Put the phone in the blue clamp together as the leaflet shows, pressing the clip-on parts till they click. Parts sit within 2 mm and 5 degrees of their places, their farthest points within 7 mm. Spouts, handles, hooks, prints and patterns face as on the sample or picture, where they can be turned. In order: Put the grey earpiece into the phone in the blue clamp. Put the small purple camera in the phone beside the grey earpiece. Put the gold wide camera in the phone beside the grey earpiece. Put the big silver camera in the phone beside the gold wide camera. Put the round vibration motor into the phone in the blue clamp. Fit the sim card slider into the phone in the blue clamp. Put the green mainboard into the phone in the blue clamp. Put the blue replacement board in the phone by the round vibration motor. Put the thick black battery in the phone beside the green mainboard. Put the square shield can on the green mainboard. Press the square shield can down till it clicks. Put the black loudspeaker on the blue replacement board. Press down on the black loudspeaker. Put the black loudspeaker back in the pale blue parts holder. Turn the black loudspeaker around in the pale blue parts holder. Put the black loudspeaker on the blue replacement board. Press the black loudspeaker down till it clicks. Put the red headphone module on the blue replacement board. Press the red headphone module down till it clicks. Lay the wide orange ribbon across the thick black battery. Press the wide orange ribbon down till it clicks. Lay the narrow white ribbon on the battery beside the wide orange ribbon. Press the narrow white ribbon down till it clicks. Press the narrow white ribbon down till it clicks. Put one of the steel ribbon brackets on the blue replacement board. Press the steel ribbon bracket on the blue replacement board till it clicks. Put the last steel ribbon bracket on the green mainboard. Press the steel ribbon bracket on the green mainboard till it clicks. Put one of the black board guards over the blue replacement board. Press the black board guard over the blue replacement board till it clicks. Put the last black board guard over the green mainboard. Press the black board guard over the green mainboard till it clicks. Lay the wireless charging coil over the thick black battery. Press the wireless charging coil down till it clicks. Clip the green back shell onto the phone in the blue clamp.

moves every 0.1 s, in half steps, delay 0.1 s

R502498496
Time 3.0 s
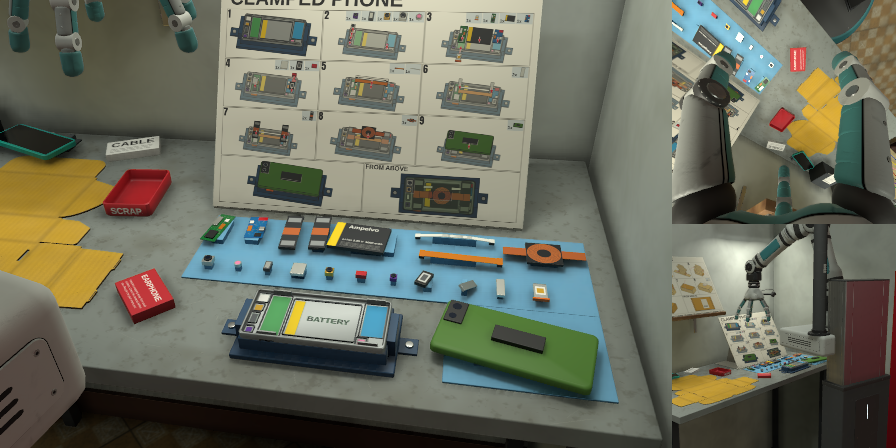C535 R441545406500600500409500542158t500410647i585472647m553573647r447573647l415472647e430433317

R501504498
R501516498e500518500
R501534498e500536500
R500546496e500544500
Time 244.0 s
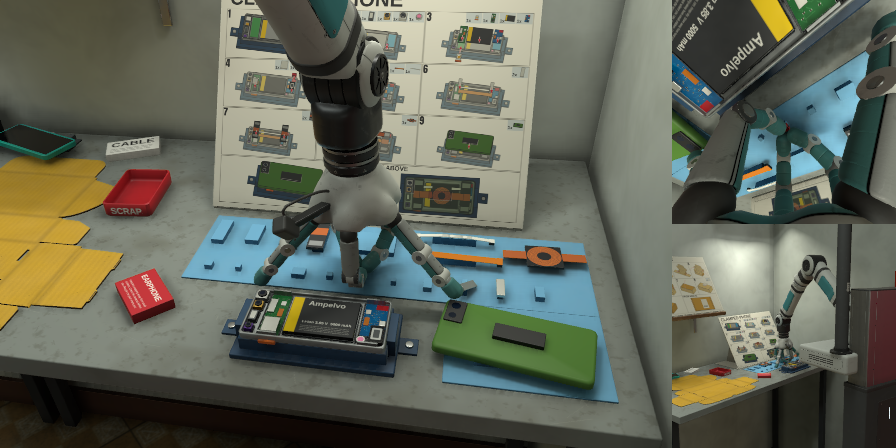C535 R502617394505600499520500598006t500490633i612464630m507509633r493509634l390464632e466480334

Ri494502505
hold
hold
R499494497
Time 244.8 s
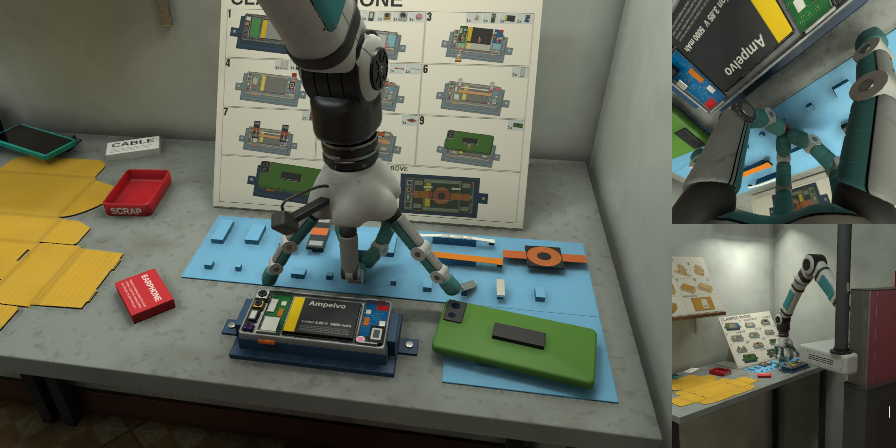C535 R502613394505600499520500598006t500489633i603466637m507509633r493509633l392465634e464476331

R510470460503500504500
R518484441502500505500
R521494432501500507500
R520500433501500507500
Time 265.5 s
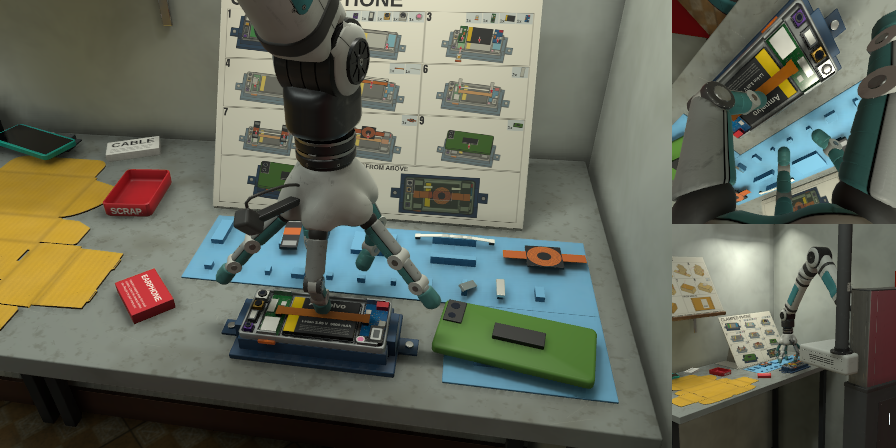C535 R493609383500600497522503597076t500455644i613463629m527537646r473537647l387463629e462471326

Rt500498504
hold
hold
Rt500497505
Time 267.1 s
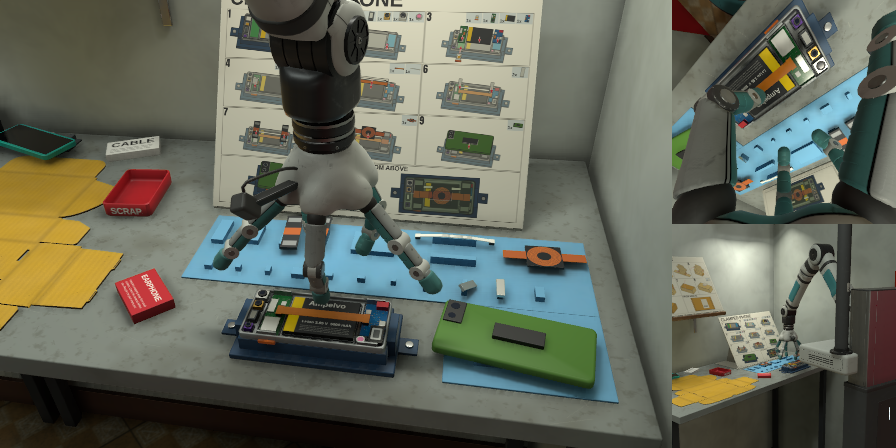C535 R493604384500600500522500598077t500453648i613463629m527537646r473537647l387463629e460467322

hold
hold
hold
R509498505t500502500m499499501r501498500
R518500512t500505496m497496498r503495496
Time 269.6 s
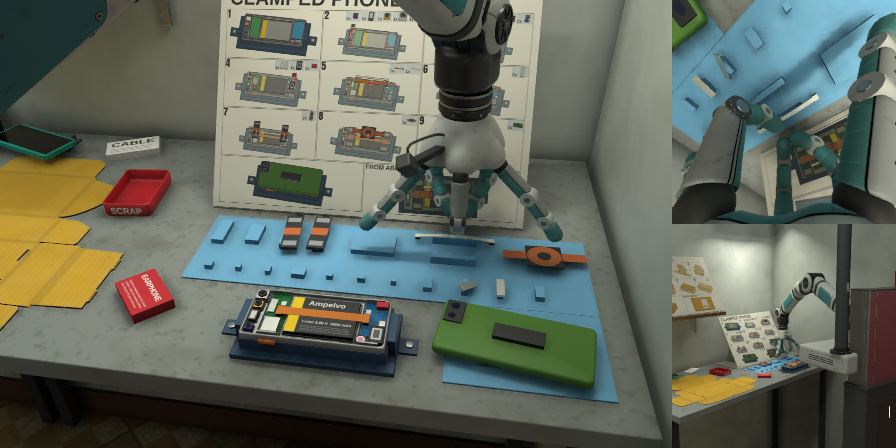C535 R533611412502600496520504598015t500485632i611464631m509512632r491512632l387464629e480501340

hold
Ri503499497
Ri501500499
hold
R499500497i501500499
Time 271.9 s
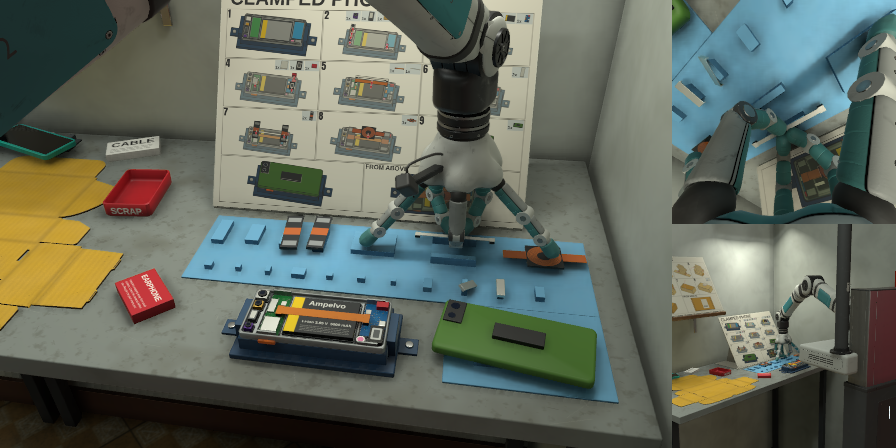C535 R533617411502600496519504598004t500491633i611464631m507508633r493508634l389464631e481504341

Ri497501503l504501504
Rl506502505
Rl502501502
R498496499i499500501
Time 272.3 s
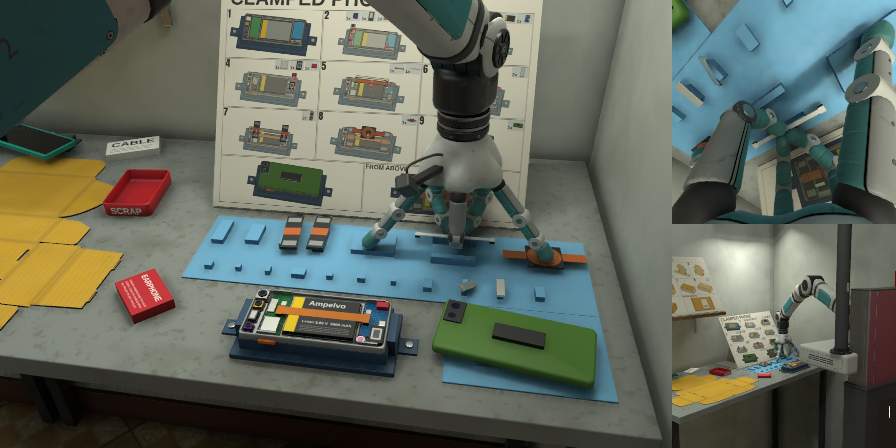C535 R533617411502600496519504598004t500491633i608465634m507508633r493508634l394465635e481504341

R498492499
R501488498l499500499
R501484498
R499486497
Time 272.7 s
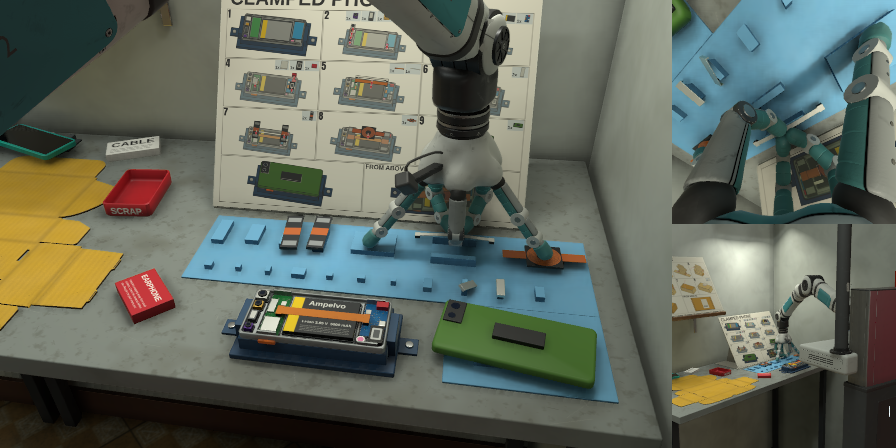C535 R533616412502600496519504598003t500492632i607465635m506507633r493507633l394466635e481504341

hold
Rl498499498
hold
hold
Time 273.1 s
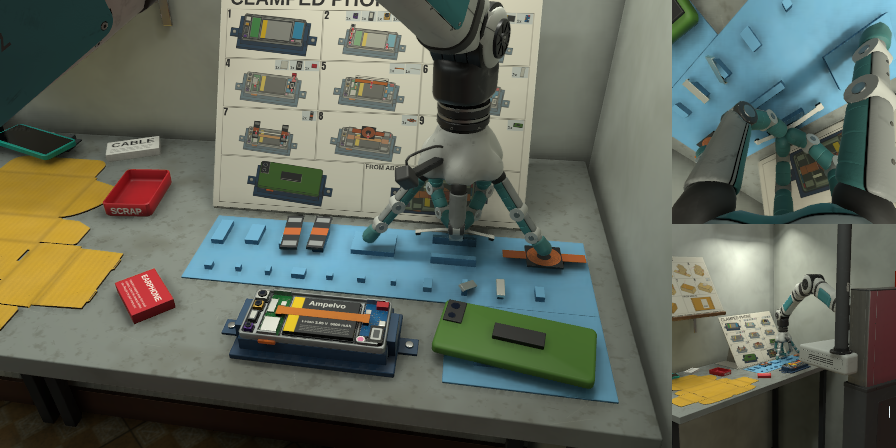C535 R533615411502600496519504598003t500492632i607465635m506507633r493507633l397466637e480503341

R499480497
R497462496
R487454486
R473462474
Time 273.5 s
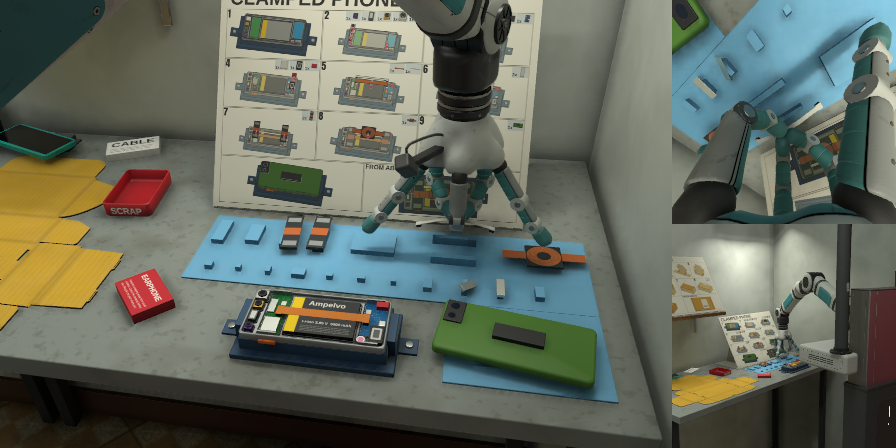C535 R532609410502600496519503598003t500492632i607465635m506507633r493507633l398467638e479498339

R456474459
R441490446
R433496439
R433498439
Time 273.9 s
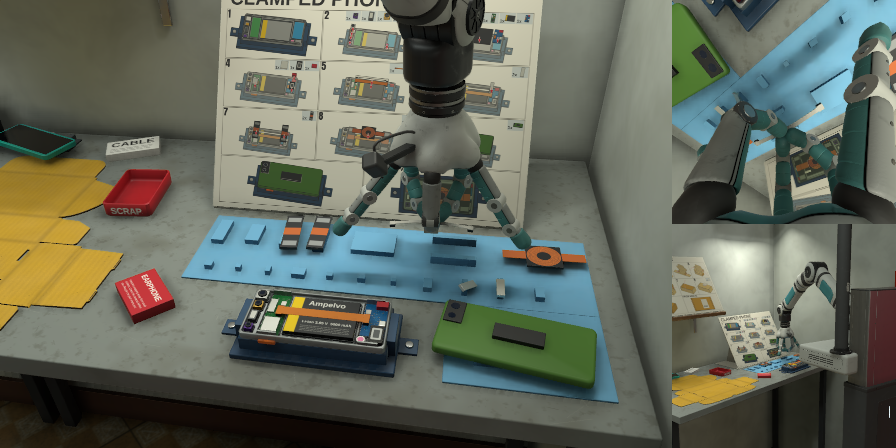C535 R520606400502600496520503598003t500492632i607465635m506507633r493507633l398467638e473484333

R433498439
R433500439
R434498440
R434498440
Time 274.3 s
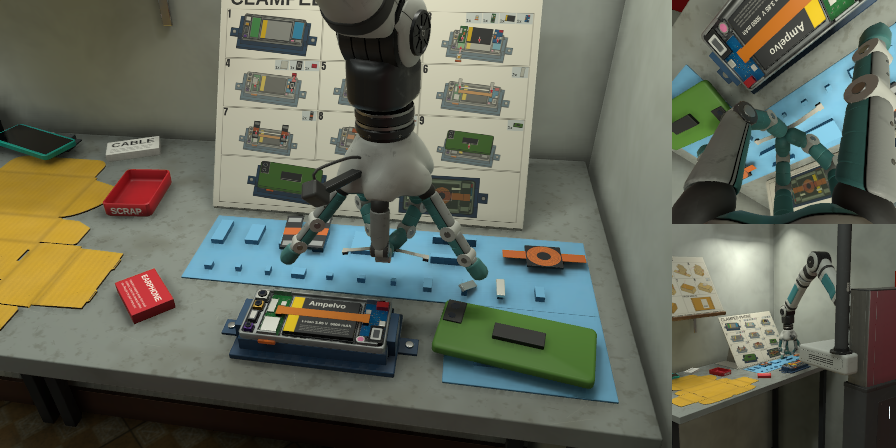C535 R506606388502600496519503598003t500492632i607465635m506507633r493507633l398467638e466473327

R436498441
R441500444
R456508459
R473518474
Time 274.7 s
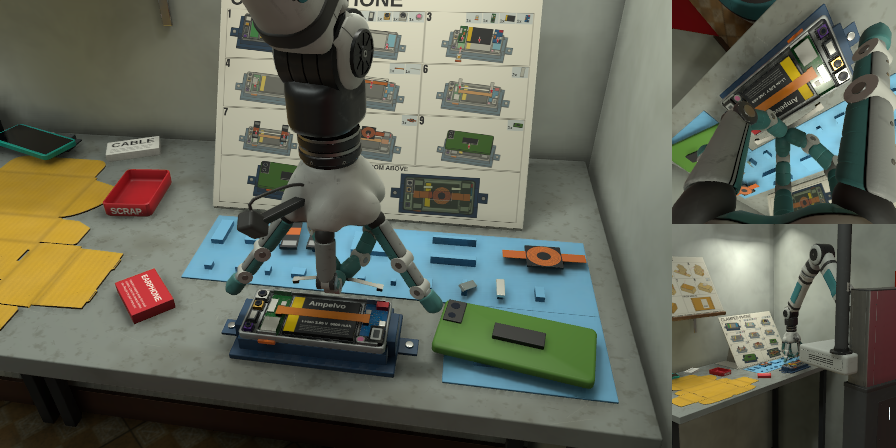C535 R493607377502600496519503598003t500492632i607465635m506507633r493507633l398467638e460466321

R489524487
R497524494500500500500
R501514498
hold
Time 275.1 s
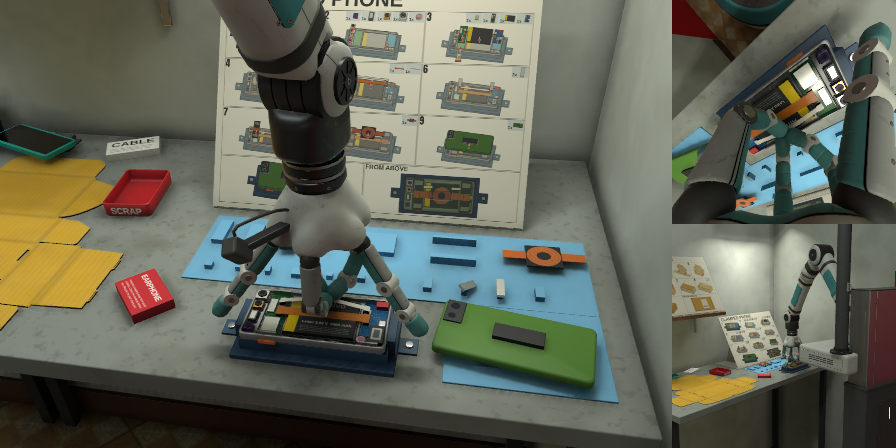C535 R492611375502600496519503598003t500492632i607465635m506507633r493507633l398467638e460468323

hold
hold
hold
R501500498
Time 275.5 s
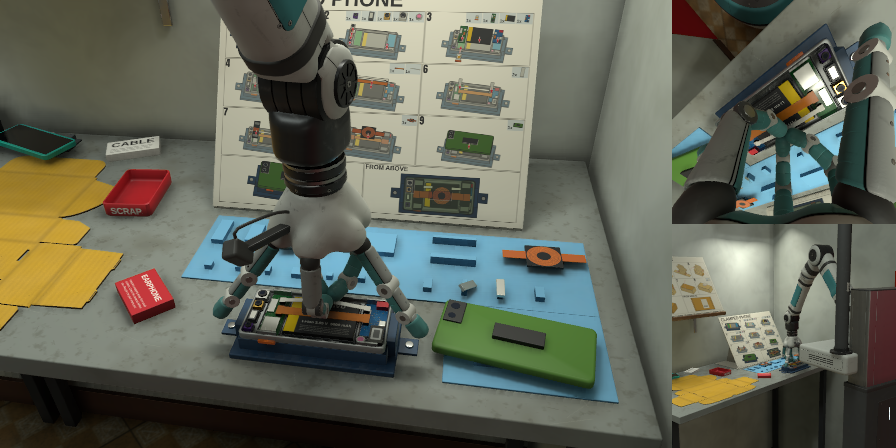C535 R492611375502600496519503598003t500492632i607465635m506507633r493507633l398467638e460468323

R502502496500502500500
R502502496
hold
hold
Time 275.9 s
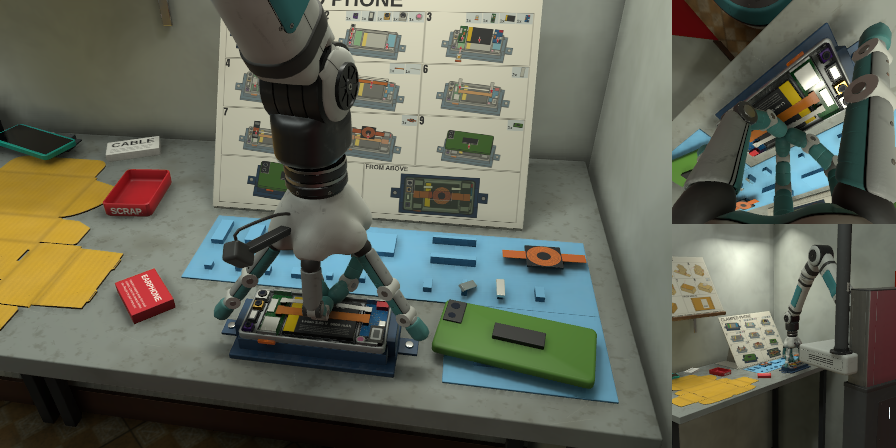C535 R492612375502600496520503598003t500492632i607465635m506507632r493507633l398467638e461468323

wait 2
Rt500500499m499500499r502499499l497499498
Rt500497500i503499498m501503499r500502499l496499497
Rt500493501i504499496m503506500r498505500l491497492
Rt500492501m503506500r497506500
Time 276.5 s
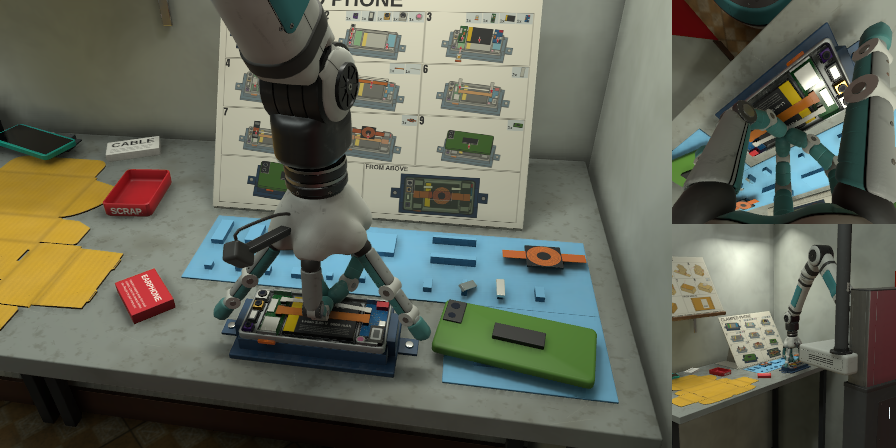C535 R492612375502600496520503598005t500490632i607465634m507508632r493508632l395466636e461468323

Ri504499496
Ri504499496l496499496
Rm501501501
Rr500501500
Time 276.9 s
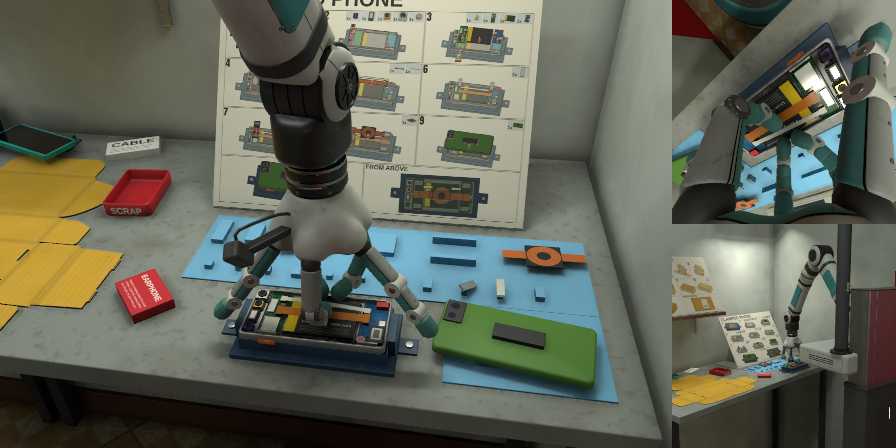C535 R492612375502600496520503598017t500483633i607465634m509513632r490513633l388464630e461468323

hold
Ri504498496
R500496500
R500494500
R501492498
R501492498
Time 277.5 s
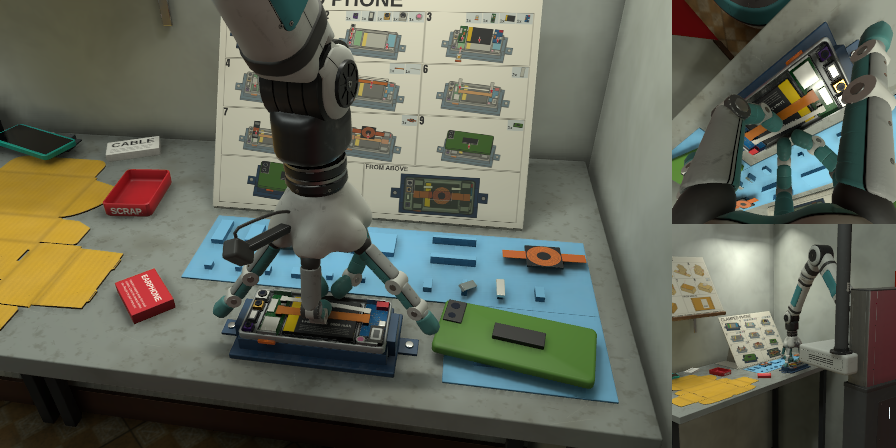C535 R492611375502600496520503598018t500483633i607465634m510513633r490514633l387463629e461468323

R501488498
R501480498
R501474503
R503476515502500501500
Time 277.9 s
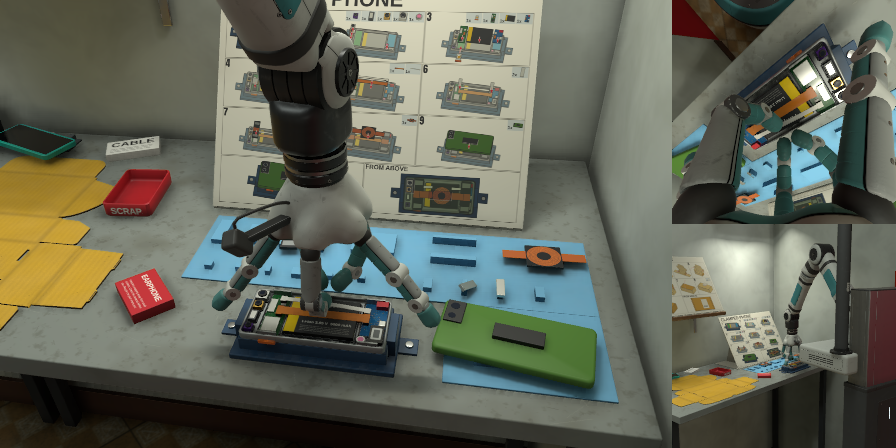C535 R492608375502600496520503598018t500483633i607465634m510513633r490514633l387463629e460467322

R505482530504500502500
R507488542505500503500
R508492545
R506494535504500502500
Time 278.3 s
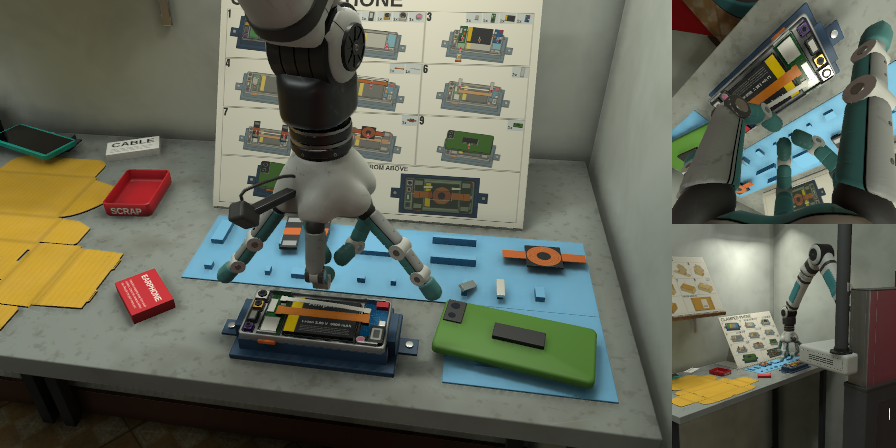C535 R493605383501600499520501598018t500483633i607465634m510513633r490514633l387463629e460467322

R504496522
hold
hold
hold
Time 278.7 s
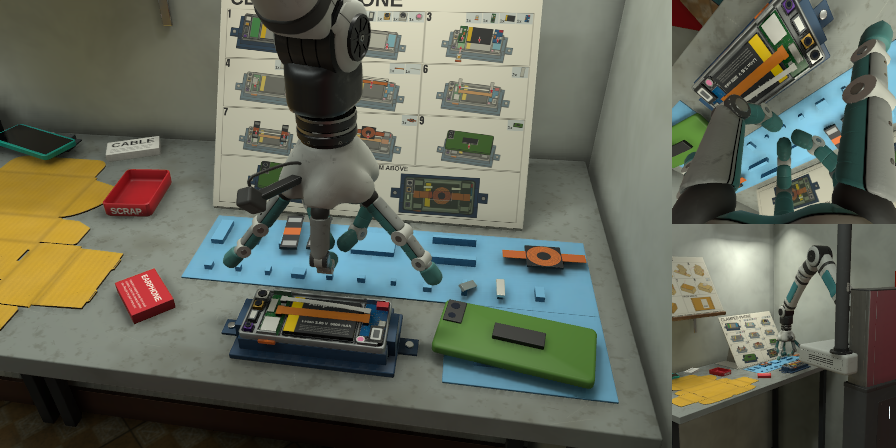C535 R494605387500600500520500598018t500483633i607465634m510513633r490514633l387463629e460469325

hold
hold
R499498486t500497500m502503500r498503500
R494498472t500493500m504506500r496506500
R493500462500502500500t500490500m506508500r494508500
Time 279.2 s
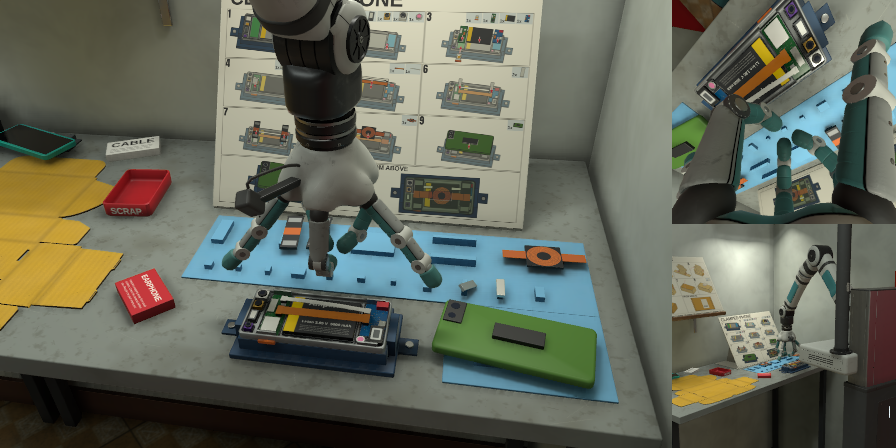C535 R493605385500600500520500598023t500480633i607465634m511516633r489516632l387463629e460468323

R491500457500504500500t500489500m507509500r493509500
R490500454500504500500t500489503m507510503r493509503
R490500454500504500500t500489507m507510507r493510507
R490500454500504500500t500489510m507510510r494508509
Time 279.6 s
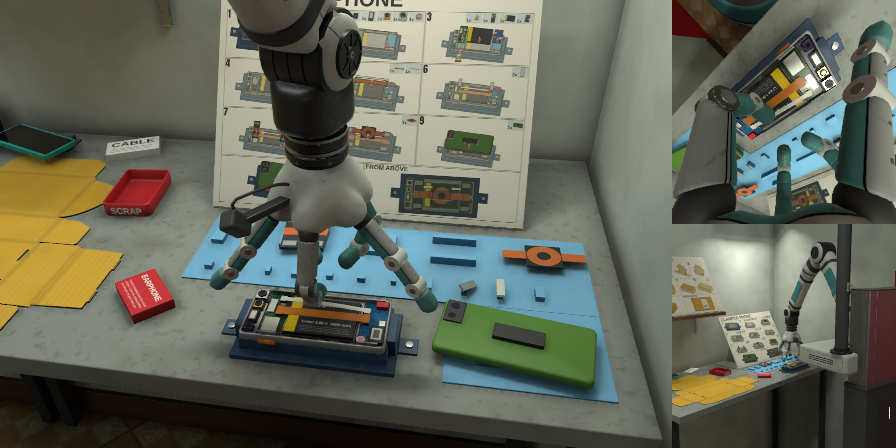C535 R492605377500600500523500597047t500468634i607465634m518525634r482525634l387463629e459465320

R490500454t500489511m505506509r495507510
R491500457500502500500t500491507m505507507r494508508
R491504461500504500500
R495510475
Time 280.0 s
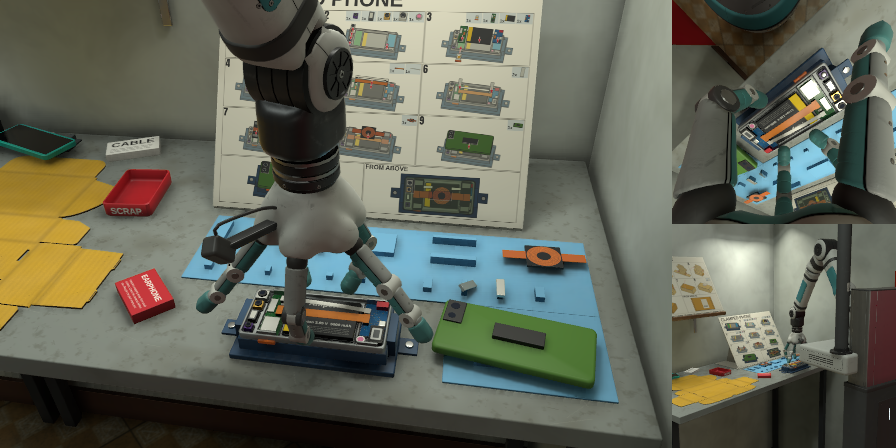C535 R489606367500600500525500597074t500455646i607465634m526536646r474536646l387463629e457461314

R498516487
R500514496
R501508498
hold
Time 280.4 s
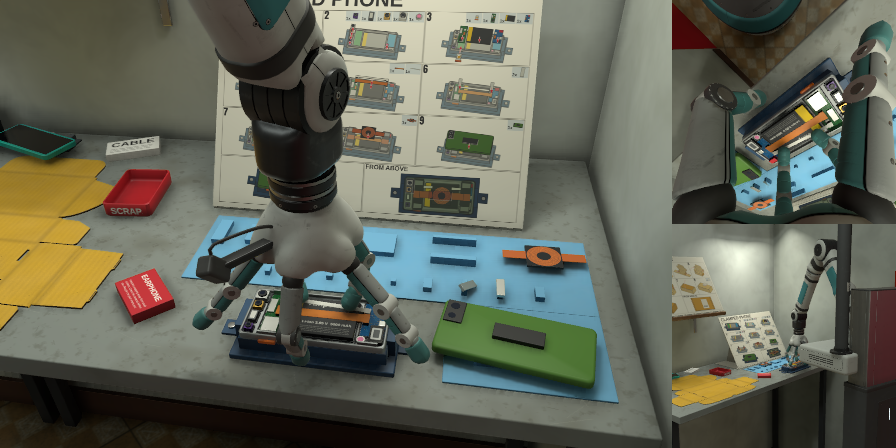C535 R489608366500600500526500597075t500454646i607465634m527536646r473537646l387463629e458462315

hold
Rm500501501
Rm500502501
hold
Rm501502501
hold
Rm501503501r500502501
R501502498
R502502496500496500500
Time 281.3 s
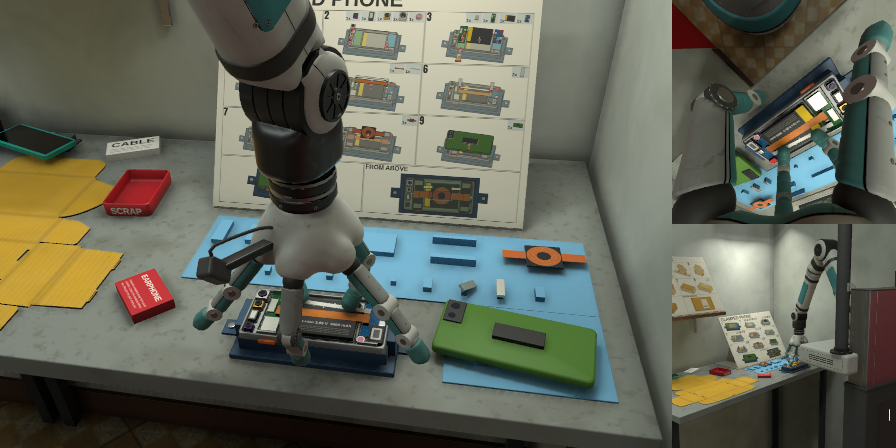C535 R489608366500600500526500597075t500454646i607465634m527536646r473537646l387463629e458462315

R502502496500492500500
R504502497499490502500
R504502497497492501500
R503502499498494499500
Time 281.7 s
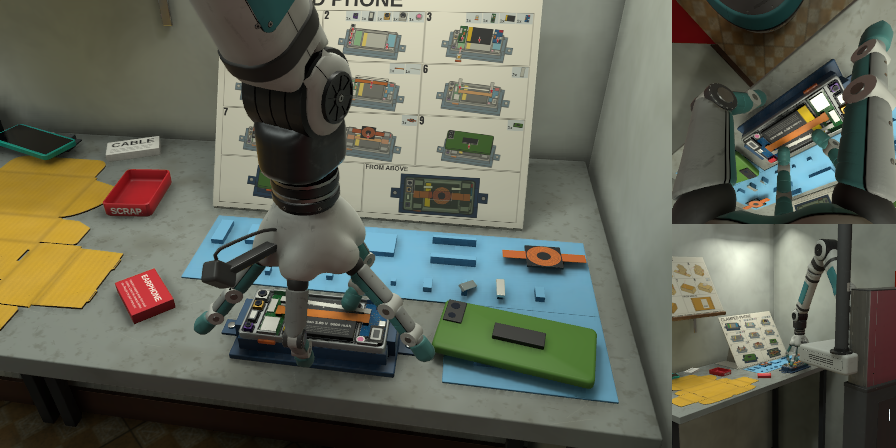C535 R490608365500600501521499598076t500454646i607465634m527538647r474536647l387463629e459462315

hold
Rr499503500
Rr498503500
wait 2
R498496499497502501500t500503499i505499495m498497499r502497499
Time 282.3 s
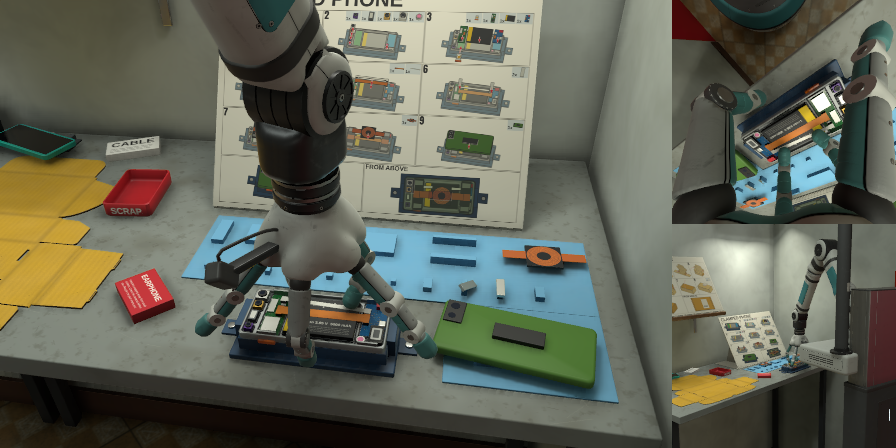C535 R490608365500600501519499598077t500454646i607465634m527538647r473538647l387463629e459462315

R495490502497508501500t500505497m497496497r504493494
R482492508496526498500r506491491
R468496517496546495500t500505494m497496495r504495494
R459498521495558493500t500505494m497496494r502498496
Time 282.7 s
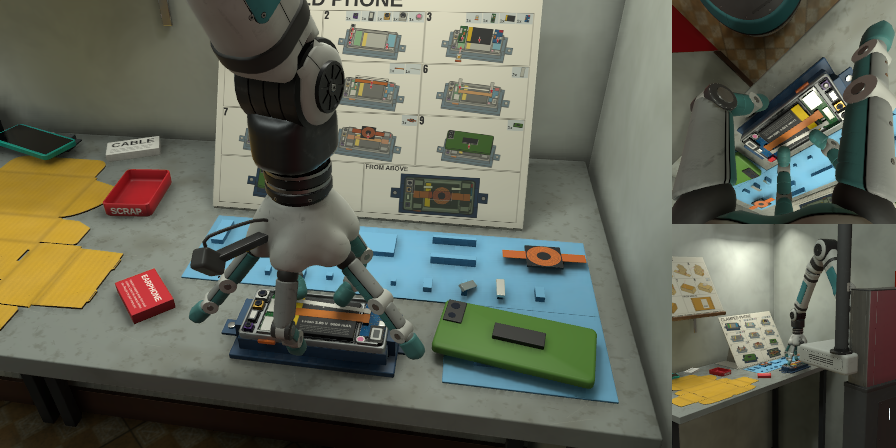C535 R487607367501600499532501595065t500459644i608465634m524534644r478531640l387463629e457462315

R459498521495558493500t500503498m500499500r500499500
R470502514496544495500t500505499i504499497m497496498r503496497l502501502
R485508508499526497500t500500499i505498495m500499498r500500499l500500501
R495512502500512500500t500502499i504499496m498497498r501498499
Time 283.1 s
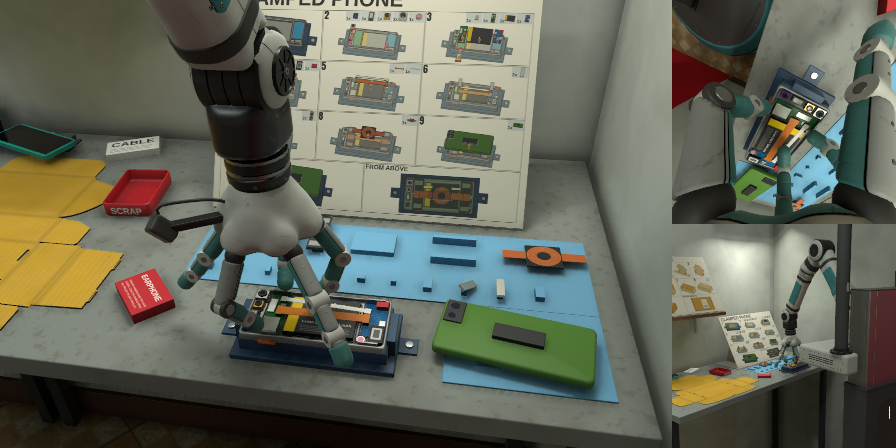C535 R480608371504600494564502577056t500464640i610465632m522530641r480528637l388464629e453463319

R498512499t500507496i499500500m496495497r503495498l504501504
R500508496t500499499i501499499m500500499r499501501l500500499
R501504494l499500499
R500500491
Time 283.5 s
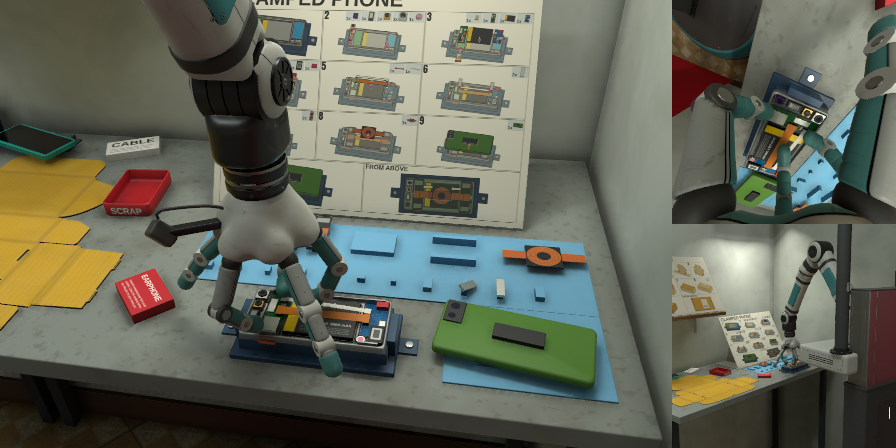C535 R479610371504600494566502575053t500465637i612463630m520528637r480527637l389464630e454464321

R499500493m502503501
hold
hold
Rm502501501
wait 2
R503496499500502500500t500504496m499498496r502498496
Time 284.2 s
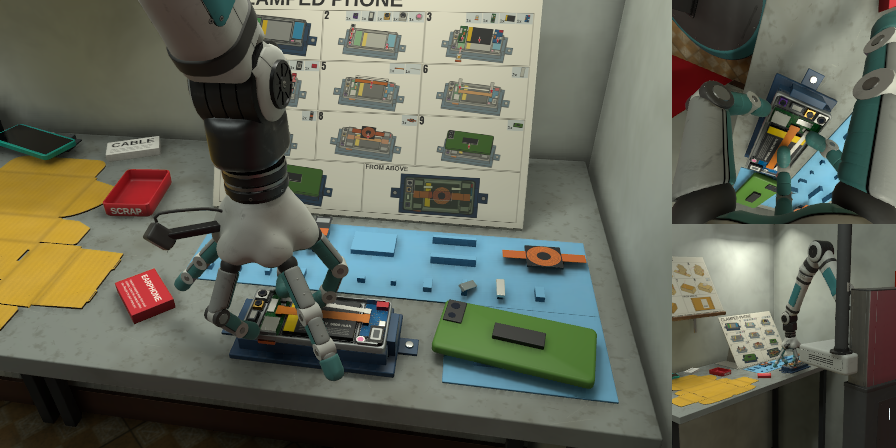C535 R479610370504600494566502575056t500463638i613463629m521529637r479529638l387464629e454464321

R506494501498506499500t500506495m498496495r503497495
R513496505497512501500m497496496r503497496
R517500507497518501500m498497498r502497498
R517504507497518501500
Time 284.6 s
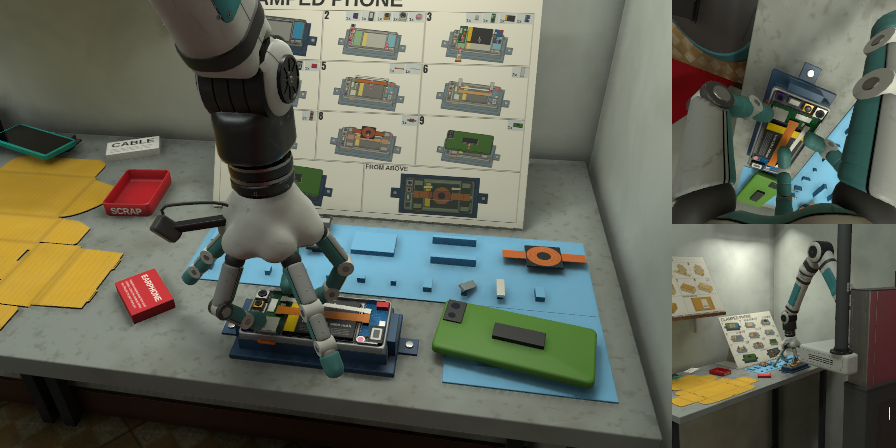C535 R481610372503600492572503569047t500469633i613463629m519525633r482526633l387464629e455465322

R513506505497514501500
R508506502499508502500t500499502m499498499r501498499l501500501
R502506501t500503499i497501503m496495497r503495497l504501504
R499504497t500501500i500501500m499500500r500500499l500499500
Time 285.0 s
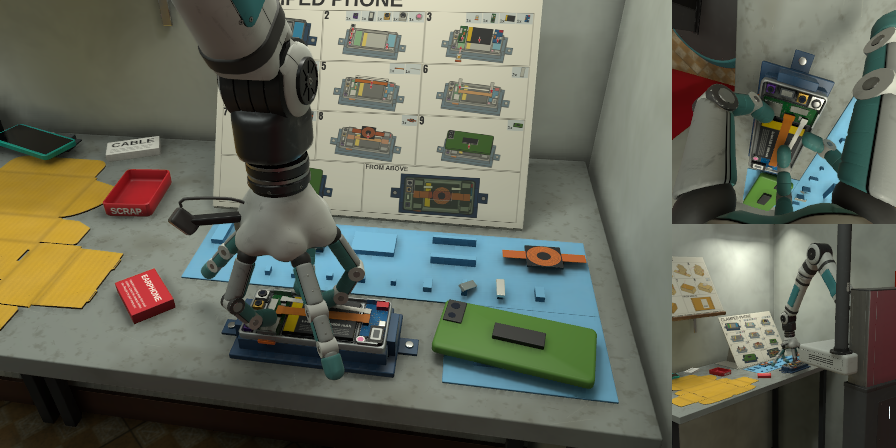C535 R483611373502600491577505564043t500469634i612463630m517523632r483523632l388464630e457467324

R499502497t500502498i499501501m499499499r501499499l501500501
R500500496t500499500i501500499m502502502r499502502l499500499
R501500494i504499496r499502501l499500499
R499498493i504499496
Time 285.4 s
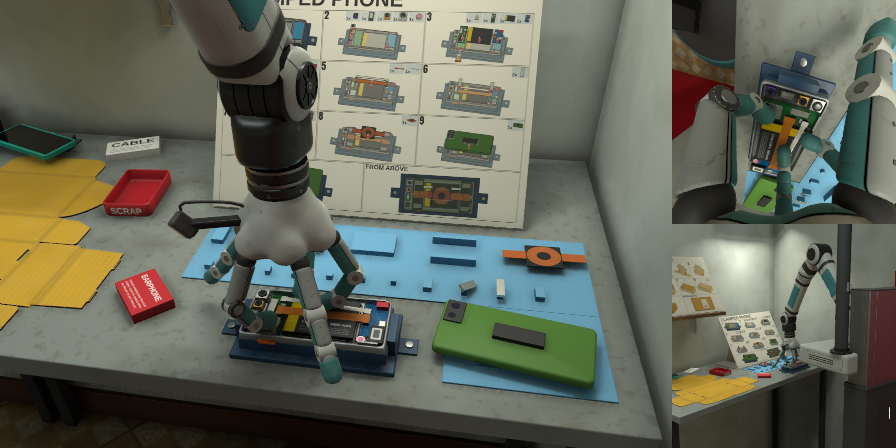C535 R483612372502600491577505564042t500470632i610465632m517523632r483523632l388464630e457467324

R499500493i504499496m501502501l498499498
R499500493
R499500493
Rl499500499
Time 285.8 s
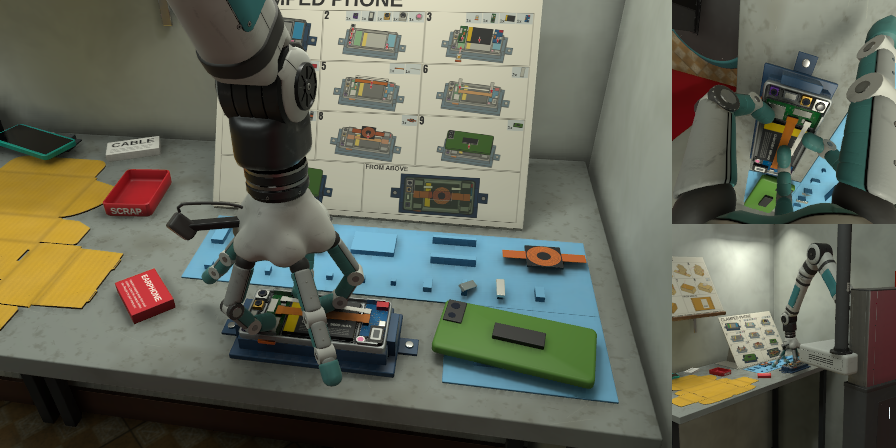C535 R483612371502600491577504564045t500470633i611464631m518525632r482524632l388463630e456466323

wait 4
R500502496m499499501
R501502494l498499498
R499502493
Rm498499501
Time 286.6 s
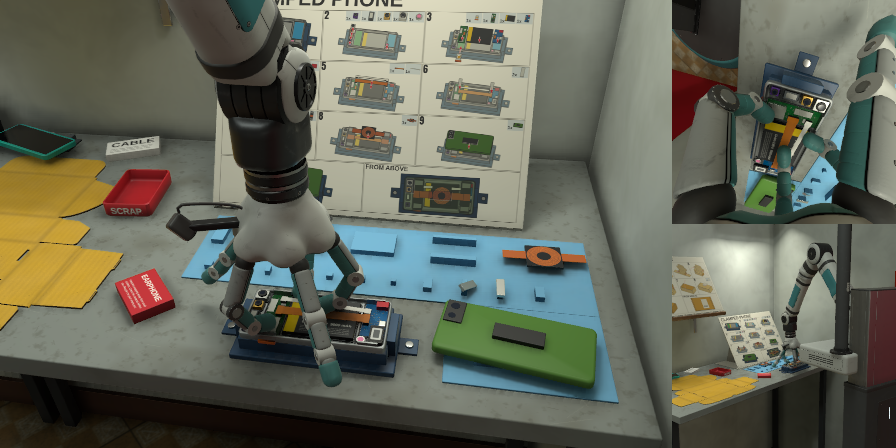C535 R483612371502600492577504564045t500470633i611464631m519525633r482524632l388463630e456466323

R499502493
hold
Rm498498500
hold
Rm497498500
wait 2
R500502491m497497499
R498502490
Rm496497499
R498504490
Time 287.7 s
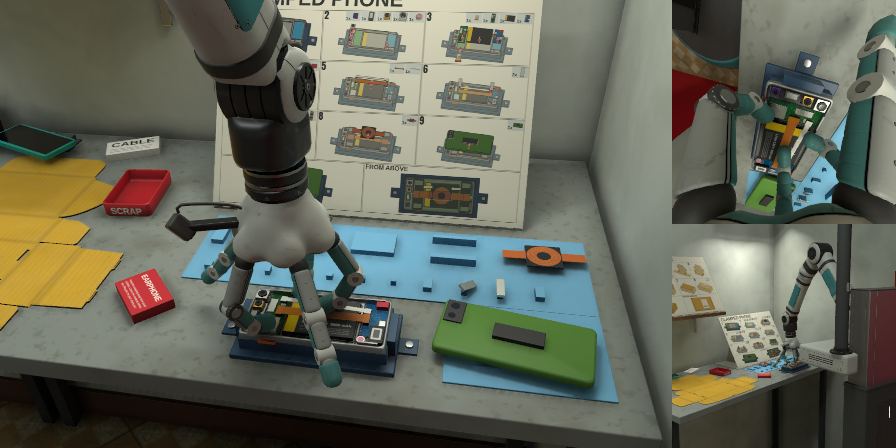C535 R483611371502600492577504564046t500470633i611464631m519526633r482524632l387463629e456466323

R499504488m496496499
hold
Rm495495498
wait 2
Rm494494497
hold
Rm493494497
hold
Rm493493497
hold
R498504487m492493496
R499504486
R499504486m492492496
